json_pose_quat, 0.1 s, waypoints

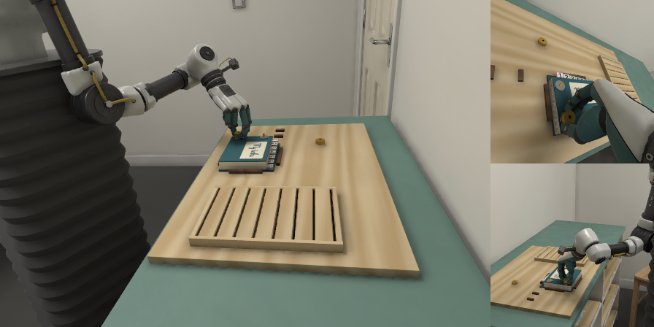R 346 -379 65, 0 0 -100, -9 -100 0, 17, tips 16 29 125, 24 61 126, 6 60 125, -10 43 56, -22 42 51. Base. Camera -333 -1018 404, 67 61 -43, 64 -76 -9
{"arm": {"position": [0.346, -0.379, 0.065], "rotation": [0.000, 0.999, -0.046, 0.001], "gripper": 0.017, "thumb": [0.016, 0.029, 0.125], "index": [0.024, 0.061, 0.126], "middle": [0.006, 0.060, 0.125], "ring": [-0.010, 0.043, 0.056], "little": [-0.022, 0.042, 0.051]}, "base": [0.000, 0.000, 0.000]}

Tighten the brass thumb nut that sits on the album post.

{"arm": {"position": [0.346, -0.378, 0.066], "rotation": [0.000, 0.999, -0.046, 0.000], "gripper": 0.003, "thumb": [0.017, 0.039, 0.123], "index": [0.023, 0.054, 0.124], "middle": [0.006, 0.058, 0.124], "ring": [-0.010, 0.042, 0.056], "little": [-0.021, 0.041, 0.052]}}
